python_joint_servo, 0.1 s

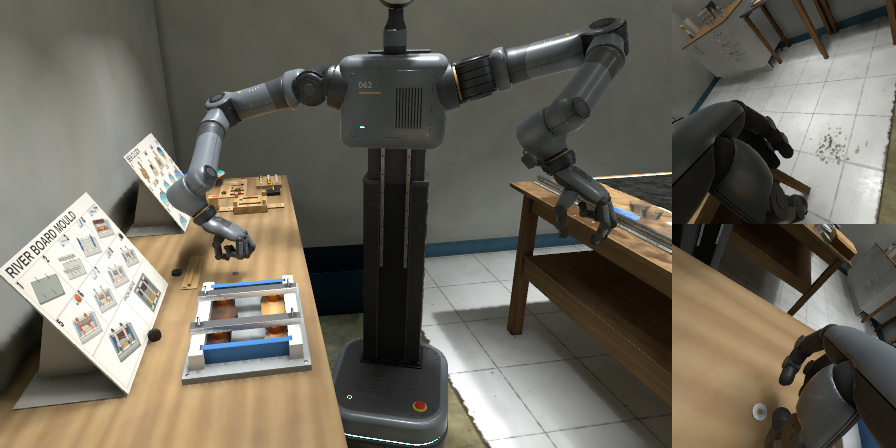R joints -9 78 -16 106 110 -69 -94, 353 -384 41, -1 0 -100, -13 99 0, 12, tips 17 25 107, 26 64 108, 6 44 74, -13 40 66. L joints 95 101 -110 117 -119 76 -70, 461 419 216, 1 0 -100, -36 -93 0, 39, tips 17 -19 124, 26 -75 125, 6 -74 125, -13 -40 66. Torso joints 725. Base. Camera 1429 137 590, -91 -20 -36, -21 98 -2
right.servo_j([-0.154, 1.356, -0.283, 1.844, 1.928, -1.200, -1.648])
right.gripper.move(0.012)
right.move_thumb(0.017, 0.025, 0.107)
right.move_index(0.026, 0.064, 0.108)
right.move_middle(0.006, 0.044, 0.074)
right.move_ring(-0.013, 0.040, 0.066)
left.servo_j([1.666, 1.763, -1.922, 2.035, -2.069, 1.334, -1.227])
left.gripper.move(0.039)
left.move_thumb(0.017, -0.019, 0.124)
left.move_index(0.026, -0.075, 0.125)
left.move_middle(0.006, -0.074, 0.125)
left.move_ring(-0.013, -0.040, 0.066)
torso.move(0.725)
base.move(0.000, 0.000, 0.000)

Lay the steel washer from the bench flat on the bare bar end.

right.servo_j([-0.138, 1.311, -0.319, 1.808, 1.887, -1.187, -1.671])
right.gripper.move(0.010)
right.move_thumb(0.017, 0.027, 0.107)
right.move_index(0.026, 0.063, 0.108)
right.move_middle(0.006, 0.043, 0.074)
right.move_ring(-0.013, 0.040, 0.065)
left.servo_j([1.666, 1.764, -1.922, 2.036, -2.069, 1.334, -1.227])
left.move_thumb(0.016, -0.018, 0.124)
left.move_index(0.026, -0.076, 0.125)
left.move_middle(0.006, -0.075, 0.125)
left.move_ring(-0.013, -0.040, 0.067)
